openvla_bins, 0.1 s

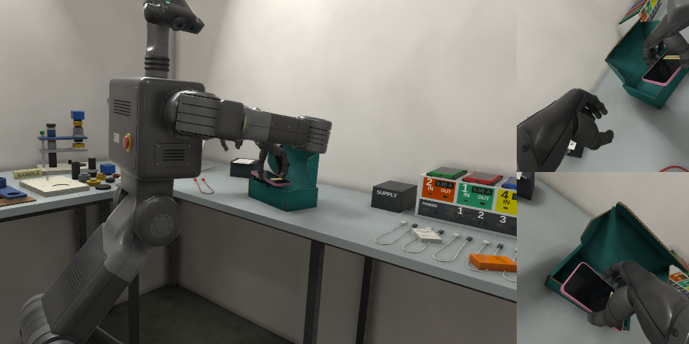R 44 10 1458, -5 98 19, 78 -8 62, 69, tips 16 5 125, 21 89 126, 5 89 126, -13 83 121, -27 82 111. L -105 -102 1620, 12 96 23, -96 17 -21, 32, tips 15 -23 125, 21 -70 126, 3 -70 125, -13 -70 122, -27 -72 109. Base. Camera 395, 5 -98 -19

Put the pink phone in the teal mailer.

133 143 135 128 127 128 143 128 128 128 128 128 128 128 128 128 128 128 128 128 128 128 128 128 128 128 128 128 85 128 128 128 128 128 128 128 128 128 128 128 128 128 128 128 128 128 128
